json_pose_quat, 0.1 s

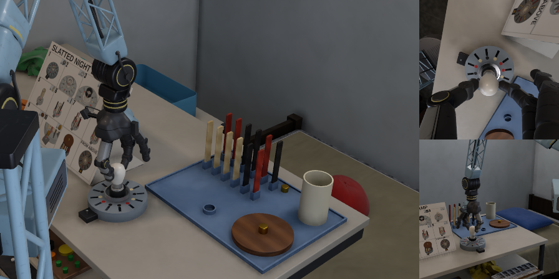R 618 -126 119, -2 0 -100, 91 -42 -2, 39, tips 0 -33 175, 30 95 176, 0 30 177, -30 95 176. Base. Camera -799 -397 1053, 86 2 -51, 5 -100 5
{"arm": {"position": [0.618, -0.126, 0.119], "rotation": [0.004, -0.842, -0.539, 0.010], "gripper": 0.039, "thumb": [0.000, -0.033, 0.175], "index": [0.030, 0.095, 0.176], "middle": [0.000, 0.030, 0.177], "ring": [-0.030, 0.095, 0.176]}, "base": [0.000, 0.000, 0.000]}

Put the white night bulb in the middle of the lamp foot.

{"arm": {"position": [0.618, -0.126, 0.114], "gripper": 0.025, "thumb": [0.000, -0.025, 0.173], "middle": [0.000, 0.019, 0.174]}}
